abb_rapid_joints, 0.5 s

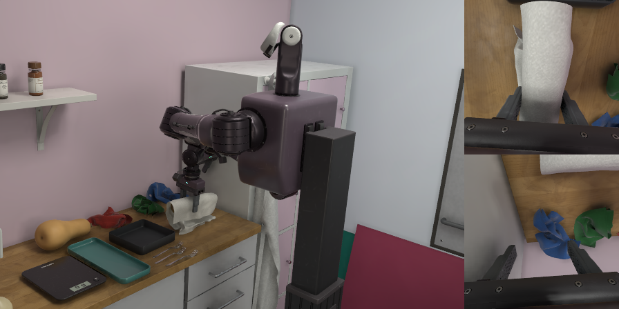R joints 17 0 2 96 -5 -85 2, 619 -236 1043, 47 0 -88, 0 100 0, 80. L joints 85 -12 -116 55 -65 7 70, 516 -85 959, 6 0 -100, 100 0 6, 55. Torso joints 886. Base. Camera -764 1255 1708, 60 -75 -27, -77 -64 6
T_ROB_R: MoveAbsJ [17.1,0.1,2.2,96.3,-4.8,-85.1,2.4], vmax, fine, tool0;
T_ROB_R: g_MoveTo 79.6;
T_ROB_L: MoveAbsJ [85.2,-12.0,-116.4,54.6,-64.7,7.3,70.0], vmax, fine, tool0;
T_ROB_L: g_MoveTo 54.7;
Set_torso [885.6];
Set_base [0.0,0.0,0.0];

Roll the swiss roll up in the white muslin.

T_ROB_L: MoveAbsJ [81.1,-18.0,-120.7,39.7,-63.5,12.9,63.6], vmax, fine, tool0;
T_ROB_L: g_MoveTo 53.1;
Set_base [0.1,-0.2,0.0];
